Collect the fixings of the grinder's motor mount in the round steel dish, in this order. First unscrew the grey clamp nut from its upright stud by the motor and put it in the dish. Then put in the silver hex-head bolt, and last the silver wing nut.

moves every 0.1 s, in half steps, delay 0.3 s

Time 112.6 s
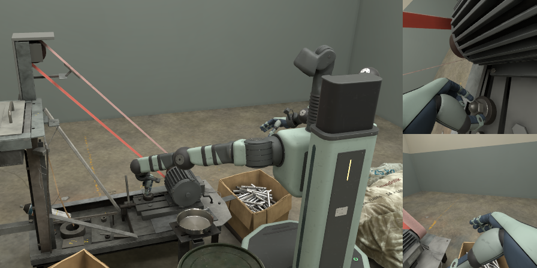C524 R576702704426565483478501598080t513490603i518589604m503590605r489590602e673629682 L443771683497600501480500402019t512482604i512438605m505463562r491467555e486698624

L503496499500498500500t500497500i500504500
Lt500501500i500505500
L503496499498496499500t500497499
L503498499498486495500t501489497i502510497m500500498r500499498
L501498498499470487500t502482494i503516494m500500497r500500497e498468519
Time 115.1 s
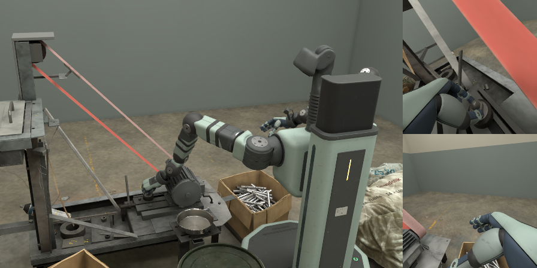C524 R576702704426565483478501598080t513490603i518589604m503590605r489590602e673629682 L443771682488590543597500526009t514474604i512444605m505462553r491464548e494668642

L501498498t500496499i501505499
L503496499498502499500t500501500i500499500
L503496499496506498500
L500498500488518497500t500501500
L497498501482536496500t500501500i500500499
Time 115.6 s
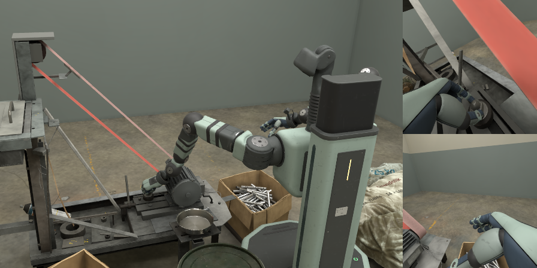C524 R576702704426565483478501598080t513490603i518589604m503590605r489590602e673629682 L443771682488590543596500526010t514475604i513443606m505462553r491463547e494668642

L496498500483562499500t500503500i500498500
L496500500489582500500t499506500i500496500m500501503r500501503
L496502500499590497500i500496500m500501506r500502505
L495500502504590495500i500499500m500502506r500502505
L495498502503592497500m500500505r500502506
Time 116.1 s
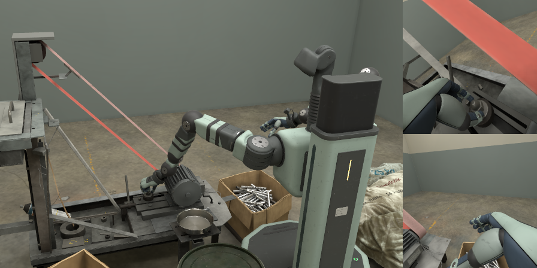C524 R576702704426565483478501598080t513490603i518589604m503590605r489590602e673629683 L443771682502594534600500492013t514477604i512440605m505462553r491463547e493666640

L497496503499592502500m500500504
L499496502491594511500m500500502
L503496503487594523500m500500502
L506496505486592535500
L509496504490588542500
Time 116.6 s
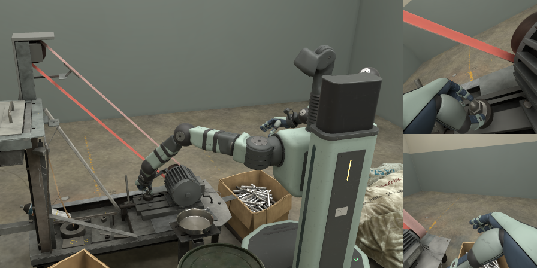C524 R576702704426565483478501598080t513490603i518589604m503590605r489590602e673629683 L443771683526594521562500421018t513482604i512438605m505464561r491466554e486676631

L509494504496576538500
L507496499500558529500
L503496499502532516500
L503496499502512505500
hold
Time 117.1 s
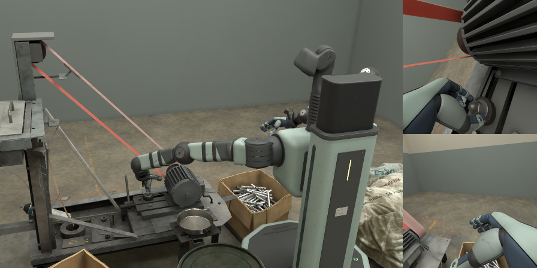C524 R576702704426565483478501598080t513490603i518589604m503590605r489590602e673629683 L443771683501600500489500401018t513482604i512438605m505464562r491466555e486693626

L503496499
Lt499499500i500502500
Lt499496500i500505500
L502498501500498500500t500496500i500505500
Lt500496500i500506500
L502496501500498500500t500496500i500506500
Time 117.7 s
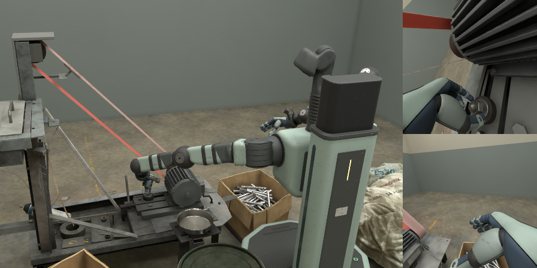C524 R576702704426565483478501598080t513490603i518589604m503590605r489590602e673629683 L443771682497600501480500402018t513482604i512439605m505464562r491466555e486697624

Li500506500
Lt500498500i500504499
L501498498500498500500t501491498i502510497m500500499r500500499
L501498498501496498500t502484495i503516494m500500497r500500497
L501498498499486493500t502482494i503518493
L501496498499470487500t502481494i503519493m500500497e499484513
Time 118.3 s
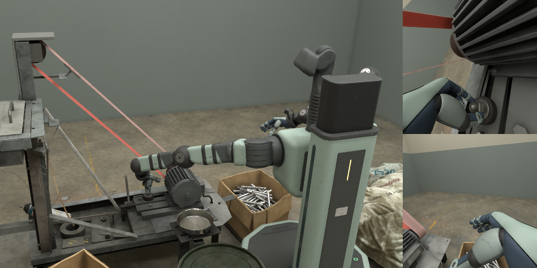C524 R576702704426565483478501598080t513490603i518589604m503590605r489590602e673629683 L443771683497600501481500402011t512478605i512445606m505464562r491466555e486696624

L499496497500448476500t502482494m500500497r500500498
L495496496503432464500r500500498
L496498494508424462500m500500497r500500498
L497498492513420466500r500499498
L500498491513420477500
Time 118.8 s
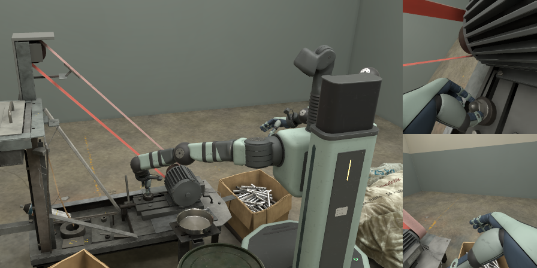C524 R576702704426565483478501598080t513490603i518589604m503590605r489590602e673629683 L443771683508600501503500400009t512476604i513446605m505464558r491466552e486693627

L501498492511422485500t503483495m500500498r500499498
L505498494505422494500
L507496494500422500500
L507496494494422504500t503483495m500499499r500499499
L509496495494422504500
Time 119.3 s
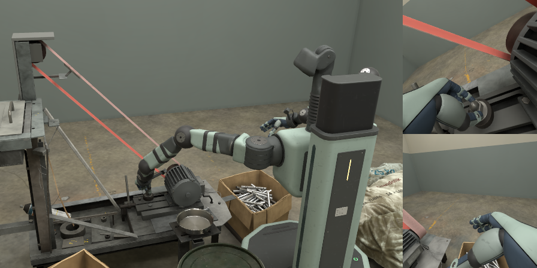C524 R576702704426565483478501598080t513490603i518589604m503590605r489590602e673629682 L443771683525593527573500431009t512476604i514445606m505464555r491465549e488673634

L509496495499422502500
L508496497506424501500
L509496495514434502500
L509496495520448505500
L506496496514470502500
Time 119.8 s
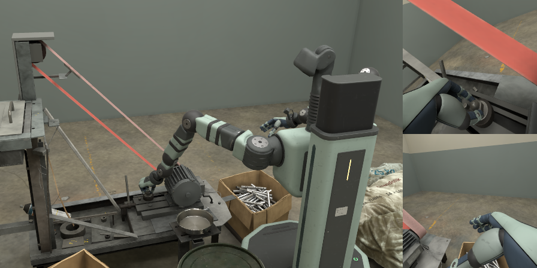C524 R576702704426565483478501598080t513490603i518589604m503590605r489590602e673629682 L443771683504594534599500488009t514475604i513444606m505463553r491464547e494665642

hold
hold
Lt500488496i501516495
L503496499t500496499i500505499
L503496499498502499500t500501500i501500500
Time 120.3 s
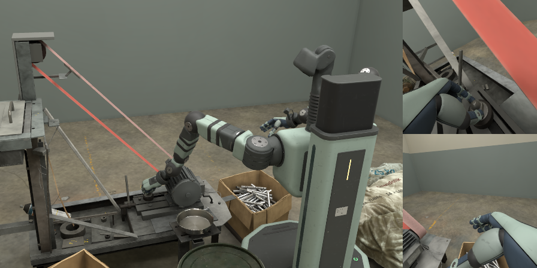C524 R576702704426565483478501598080t513490603i518589604m503590605r489590602e673629682 L443771682488590543596500526009t514475604i513444606m505463553r491464547e495668644

L503496499496504500500i501499500
L502498501490518498500t500501500
L498498504482538496500t500501500i500499500
L497498503482562496500t500503500i500498500
L495500502487580499500t499506500i500495499m500501503r500501502
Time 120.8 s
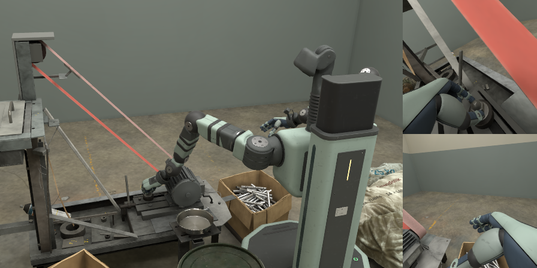C524 R576702704426565483478501598080t513490603i518589604m503590605r489590602e673629682 L443771682489590542597500525011t514477604i513443606m506463553r491464547e496667644

L496500500499590497500m500500505r500501504
L496500500506592496500i500498499m500501506r500502505
L496498500505592498500m500500505r500501505
L497498503499594502500t499501500i499501500m500500504r500501504
L500496504491592511500m500500503
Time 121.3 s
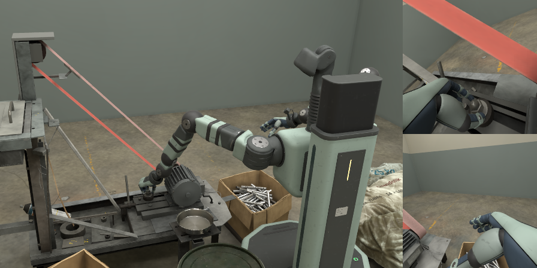C524 R576702704426565483478501598080t513490603i518589604m503590605r489590602e673629683 L443771683511594531595499468018t514481604i513438605m506463556r491465549e492666639

L503496503486590520500
L506494505487588534500r500500501
L507496503490588542500
L509496504496578538500
L506496501499562530500
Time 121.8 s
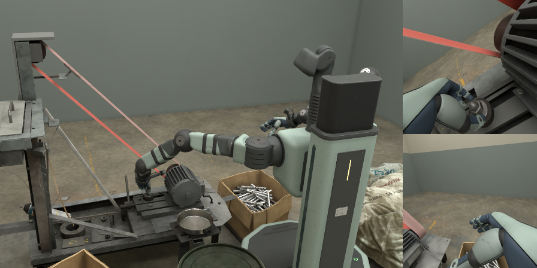C524 R576702704426565483478501598080t513490603i518589604m503590605r489590602e673629683 L443771682522597507533500405019t513483604i512438605m506464562r491467555e486687629

L503494499503534517500
L502494501502512505500
hold
hold
Lt500499500i500501500
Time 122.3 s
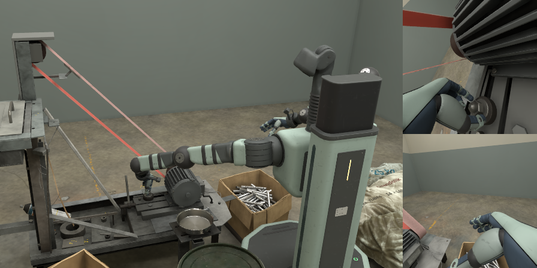C524 R576702704426565483478501598080t513490603i518589604m503590605r489590602e673629683 L443771682497600500480500402019t513483604i512438605m506464562r491466555e486697624

L501498498502498501500t500495500i500504500
hold
L503496499500498500500t500495500i500504500
Lt500496500i500505500
L502496501500498500500t500496500
